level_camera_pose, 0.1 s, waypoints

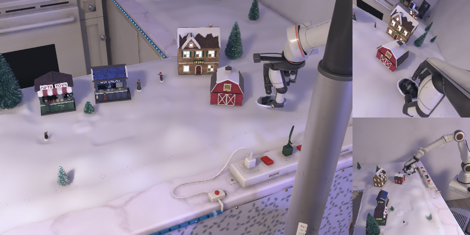R 297 770 1173, 0 100 -4, -6 4 100, 34, tips 22 29 161, 22 103 160, 9 64 89, -14 61 80, -31 59 73. Camera 824, 0 58 81, 100 0 0
R574693543500600496494504600034t500500500i500500500m500500500r500500500l500500500

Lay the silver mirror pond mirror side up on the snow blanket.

R581693562501600496489504599017t501519494i502484495m500499501l501500500
